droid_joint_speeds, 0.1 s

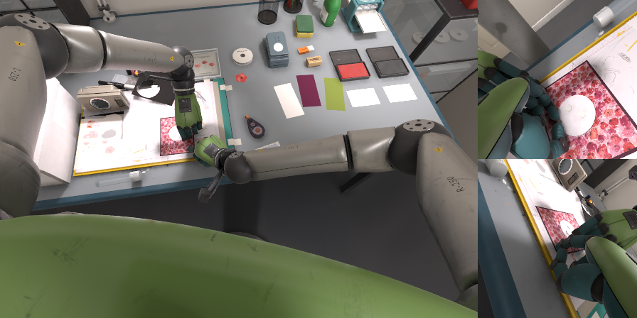R joints 61 5 -117 94 5 -43 71, 371 175 0, 17 10 -98, 46 87 17, 0, tips 32 78 94, 29 110 122, 6 40 64, -10 38 59, -22 37 55. L joints 74 34 -119 64 -57 79 42, 449 269 0, -5 4 -100, 93 36 -3, 0, tips 17 -36 106, 19 -57 107, 6 -44 71, -10 -40 64, -21 -39 57. Camera 107 14 681, 39 9 -92, 23 -97 0

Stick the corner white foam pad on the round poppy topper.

[0.00, 0.00, 0.00, 0.00, 0.00, 0.00, 0.00, 1.00, 0.000, 0.000, 0.000, 0.000, 0.000, 0.000, 0.000, 0.000, 0.000, 0.000, 0.000, 0.000, 0.000, 0.000, 0.000, 0.00, 0.03, 0.00, -0.03, 0.00, 0.02, -0.05, 1.00, 0.000, 0.000, 0.000, 0.000, 0.000, 0.000, 0.000, 0.000, 0.000, 0.000, 0.000, 0.000, 0.000, 0.000, 0.000]
